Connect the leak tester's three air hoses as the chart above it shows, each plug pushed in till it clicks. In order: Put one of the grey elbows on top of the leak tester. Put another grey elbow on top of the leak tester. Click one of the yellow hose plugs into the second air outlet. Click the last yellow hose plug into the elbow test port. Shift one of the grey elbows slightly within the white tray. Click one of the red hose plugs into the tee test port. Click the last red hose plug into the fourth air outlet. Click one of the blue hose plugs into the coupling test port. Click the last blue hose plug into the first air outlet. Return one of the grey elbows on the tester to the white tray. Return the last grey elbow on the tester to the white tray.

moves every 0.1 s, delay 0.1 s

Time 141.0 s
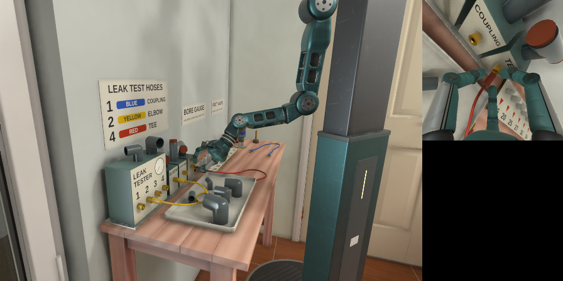C514 R490587490433567531506463593033t500476652i520512652m477513652e592521489

R502502500501496502500
R504503501501493504500
R506504502502490506500
R506505502502490506500t500505500i496498500m504498500
R504504502502492505500m505497500
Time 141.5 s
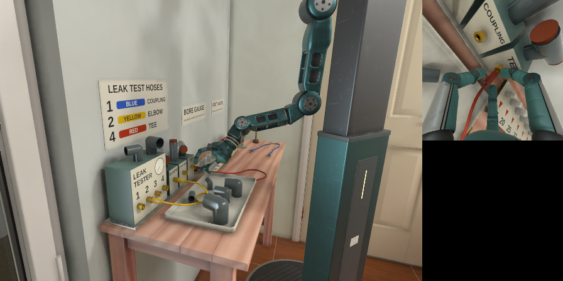C514 R491588490425562524497461592032t500476652i521512652m478512652e595521489

R502503501501495503500t500505500i496497500m504498500
Rt500505500i496497500m504498500
R500501500i496498500m504498500
Rt500505498i493496497m507496497
R499500501t500512494i485491491m515491491
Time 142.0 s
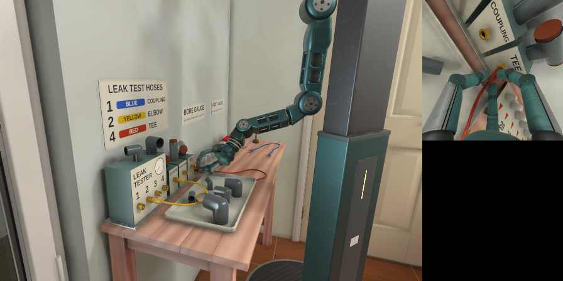C514 R492589490421559520493460591018t500484652i516509653m484509652e596521489

R498500501t500510495i487492492m513493493
R498501500500501499500t500507497i489493494m510494495
R498500500500502498500t500510495i486492492m514492493
R498499499499504496500i485491492m515492492
R497498498498506494500t500511494i484491491m516491491
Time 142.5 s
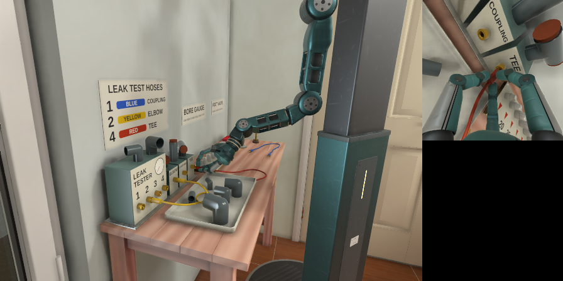C514 R492589490423560522495460591015t500486651i514508651m486508651e596521489

R496497499498506494500t500512494i483490490m517490490
R497498499499504496500
R496499500499503498500t500513493i482490489m519489489
R495500501t500514493i482490489m520489488
R494500502t500515492i481489488m521488487
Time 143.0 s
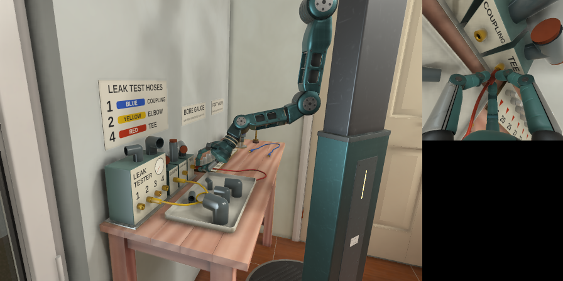C514 R491587490429566526499462593013t500486651i513507651m486508651e594521489

R494500502500500499500i480489487m521487486
Rt500516491m522487485
R495501501t500517491i479488486m523486485
Rt500518490i478488485m524486484
R494501502i477487484m525485483
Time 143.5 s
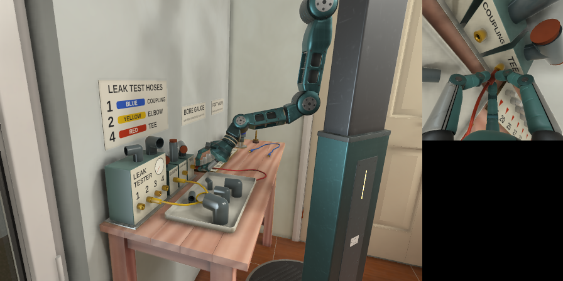C514 R491587490430566526499462593012t500486651i512507651m486508651e593521489

R492501502t500519489i476487483m526485482
R490501502t500520489i476486482m526484481
R488501503t500521488i475486482m527484480
R485502504i474485481m528483480
R484502505t500522487i473484479m529484479
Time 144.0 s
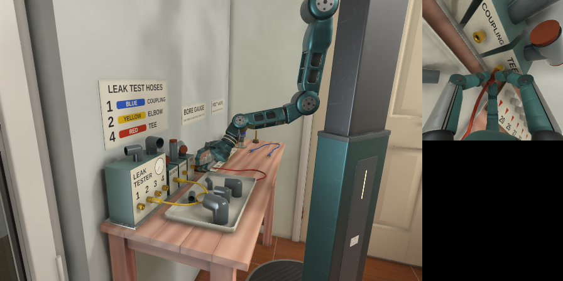C514 R490587490430566526499462593012t500486651i512507650m487508651e592521490

R483502506t500523486i472484478m529483478
R483502505t500524485i472484477m530483477
Ri472484477m531482476
Rt500525484i471484477m532482475
hold
R489502503
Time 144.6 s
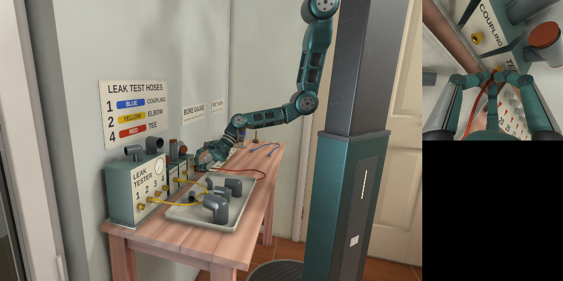C514 R489587490430566526499462593011t500486651i510506649m487508650e591521490

R495501501
R499501500t500515492i483490489m519489488
R499501500t500501499i498499498m502499499
R500501500t500499500i500500499m499500500
Rt500499500i501501500m499500500
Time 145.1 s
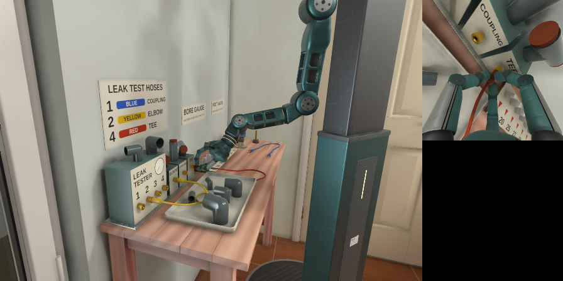C514 R490587490430566526499462593013t500485651i511506650m485508651e593521490

R501500500t500498500i502501500m499500500
R502499499i503501500m499501499
R503498499t500494500i506503501m496503500
Rt500493501i507504502m494503501
Ri506504502
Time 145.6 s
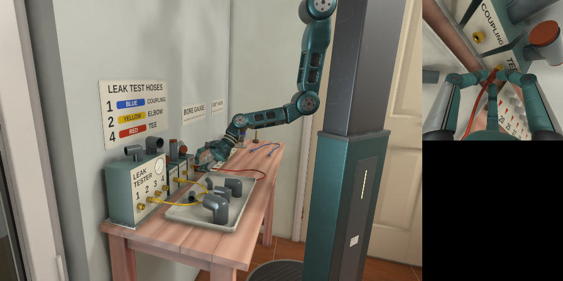C514 R491587490430566526499462593022t500480651i515509650m482510651e593521490

Rm498501501
Ri503502501
R501497499
R505488498
R513482497500498500500t500499500
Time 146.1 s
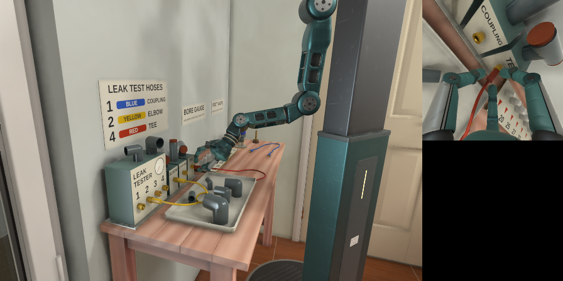C514 R491585490430566526499462593032t500476652i521512652m479512652e594521489

R523481498500493501500
R530486502500488501500t500504500i497498500m504498500
R532496505500484501500
R531504506501482501500i496498500m504498500
R531507506501481501500i497498499m503498498
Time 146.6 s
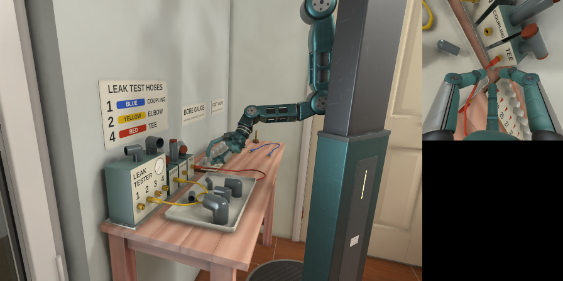C514 R505579490425565511481462591026t500479652i519511652m482511652e607520488

R531507506500481501500t500508497i490494495m511494495
R531506506500482501500t500501500i499500500m501499500
R533507506500482501500t500505498i494497498m506497498
R537509506500482501500t500497502i504502503m495503503
R542511506501482500500
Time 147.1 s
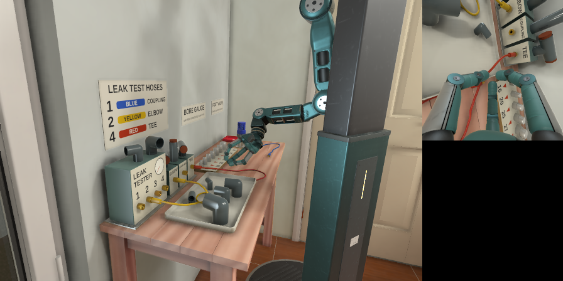C514 R523583492424563484452462579013t500484651i513507650m488507650e610519480

R547514506501482499500
R549515504501483499500
R547514503501486499500
R541513503501490498500
R529510502501493498500
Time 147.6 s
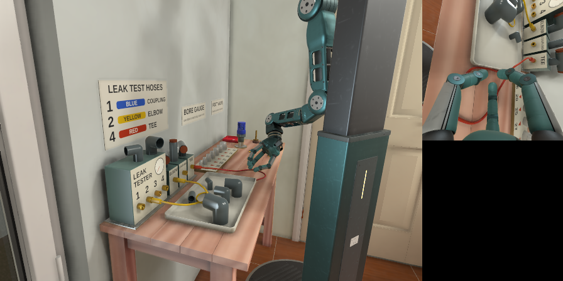C514 R548589494432563463431461561021t500481653i516509652m483510653e605519474

R518507501
R508504501501498499500
R502502501500499499500
hold
hold
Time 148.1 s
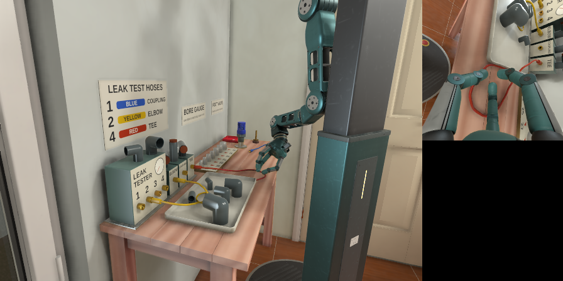C514 R555591494434564460428461557021t500481653i516509652m483510653e602519473

R500500500
hold
R500502498501499498500
R499504496503498496500
R498505494504496495500
R497506493504495494500
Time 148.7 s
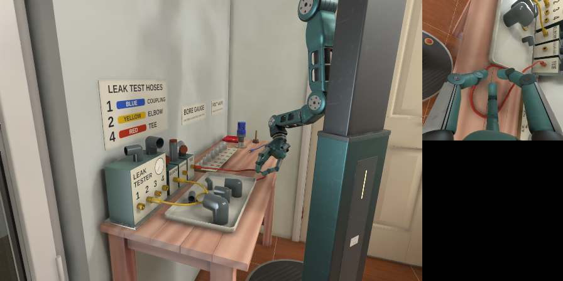C514 R555593493438568460425463554021t500481653i516509652m483510653e604519473

R497507494504496494500
R497508495503497496500
R497509496501498498500
R497509498t500502500i498499500m502499500
R499506499t500505500i496498500m505497500
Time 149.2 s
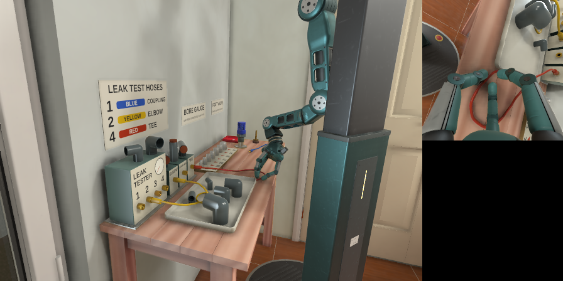C514 R553597490446574460419466548021t500481653i516509652m483510653e607519475

R500503500t500505500i496497500
R500502500501500500500t500504500i496497500m505497500
R499502500t500504501i495497500m504498500
R499502500t500502499i496497498m504497498
R499502501t500506497i491495495m509495495
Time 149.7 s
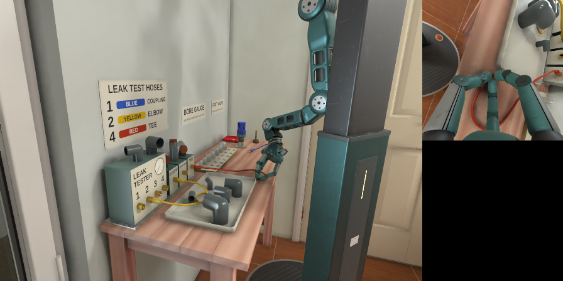C514 R553599490446574460419466547006t500490652i510506653m490506653e607519476

Rt500508496i490494494m511493493
R500502501t500508497i491495495m512493494
Rt500508497m512493494
Rm512493493
Rm511494494
Rt500506497i494497497m510494494
Rt500505498i496498498m508495496
R500501504500499500500t500504498i497498498m507496496
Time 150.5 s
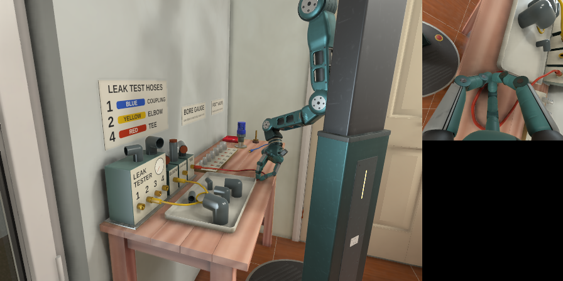C514 R553599490446574460419466547000t500491651i505503650m492505652e606519476

R500500509500497500500i497498498
R501500517500494500500t500503499i498499499m506497497
R501500524500491500500
R501500527501490499500m505497497
R502500527501490499500t500503499i499499500
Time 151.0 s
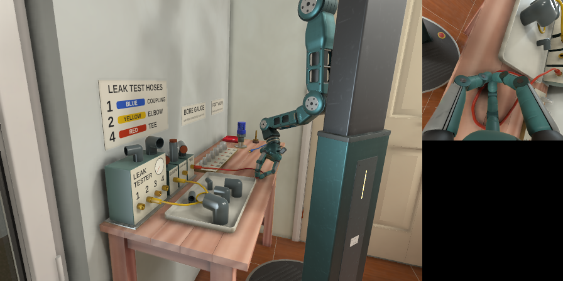C514 R554599496449574455415466540001t500491652i506503650m491505652e601520481

R502500527500489500500t500502499m504498498
R502500527500489500500i500500501
R501500527500489500500t500501499m503498498
R501501526500489500500i501500500m503498499
R501501523501491499500t500501500
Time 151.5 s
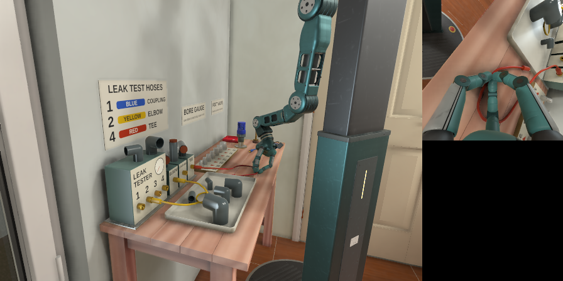C514 R555599511459574446409466522002t500490652i507504652m491505653e592520495

R501501518501493499500m503499499
R500501510
R500501504
R500501501501500500500
hold
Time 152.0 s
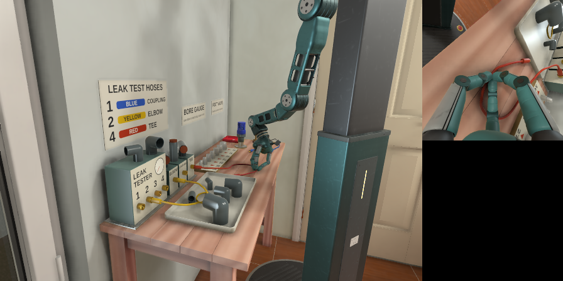C514 R556599519466574442407467512003t500490652i507504651m491505653e588519504

Ri501500501
Rm502499499
R501501501
R502501503
R502500503t500498500i503501500m499500499
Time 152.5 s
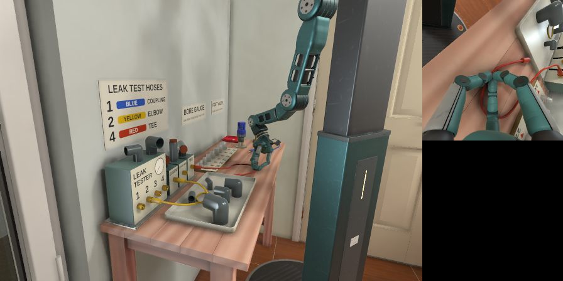C514 R556599519466574442407466512004t500490653i508505652m490506653e588519504

Rt500492500i508505500m494504499
R500499499t500488500i511507500m490506499
R500499499t500487500i510506500m490506500
R500499499t500489500
R500499500t500491501
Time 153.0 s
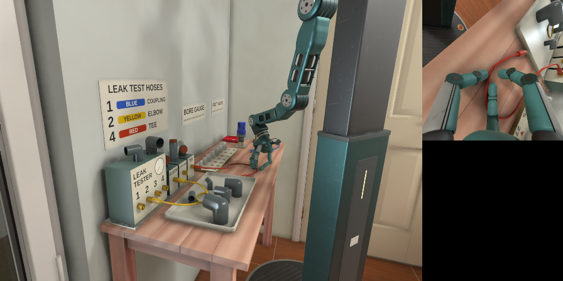C514 R556598520466574442407466512025t500480651i519511652m482511652e588519504

R499497498499502501500t500493502
R498495496498505501500i499500500
R495494492497508501500t500503499i495497498m505497498
R490493488498511502500t500509497i490494496m510494496
R486494482498514502500t500502500i501501500m499500500
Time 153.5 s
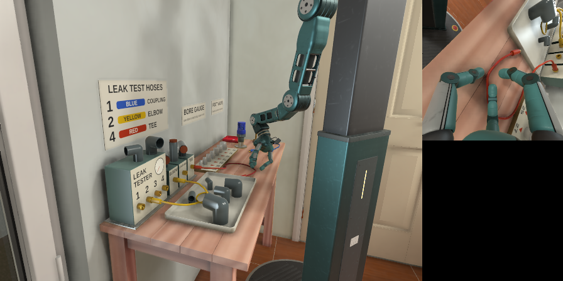C514 R554596517460572444409465521028t500475652i518510651m481511651e589520502

R483495480498516502500t500499501i505503502
R482496479498516502500
R482496479499516502500
R484496481499515501500
R486496483499513501500
